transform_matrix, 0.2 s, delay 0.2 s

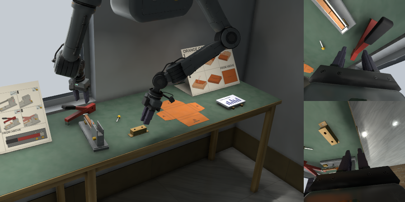R -1 7 133, 10 32 -94, -97 24 -2, 22. L 373 131 128, 9 -16 -98, 87 49 0, 48. Base. Camera -1145 941 970, 68 -58 -45, -63 -77 4
right matrix: -0.224 -0.970 0.097 -0.001 -0.917 0.243 0.317 0.007 -0.331 -0.018 -0.943 0.133; gripper: 0.022
left matrix: -0.478 0.873 0.095 0.373 0.858 0.488 -0.163 0.131 -0.188 0.003 -0.982 0.128; gripper: 0.048
base: 0.000 0.000 0.000

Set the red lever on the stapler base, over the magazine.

right matrix: -0.224 -0.970 0.096 -0.001 -0.917 0.243 0.318 0.007 -0.331 -0.017 -0.943 0.133
left matrix: -0.305 0.951 0.054 0.414 0.937 0.309 -0.165 0.121 -0.173 0.000 -0.985 0.112
